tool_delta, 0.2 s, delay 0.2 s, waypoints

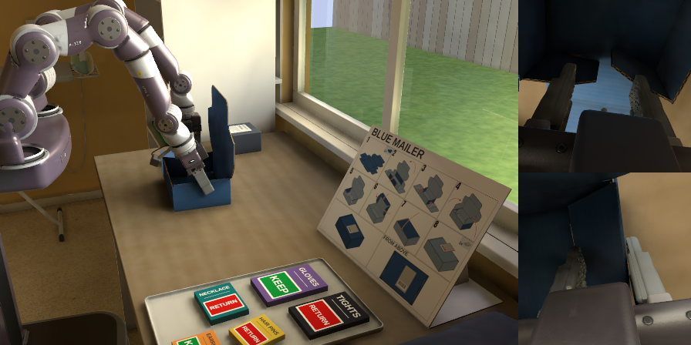R -155 605 1328, 38 91 15, 30 3 -95, 44. L -230 586 1527, 2 100 -1, -96 2 -26, 57. Base. Camera 667, 0 39 92, 100 1 0

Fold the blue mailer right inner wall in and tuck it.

R499504512496510500490 L499502510498499501502 B500501500
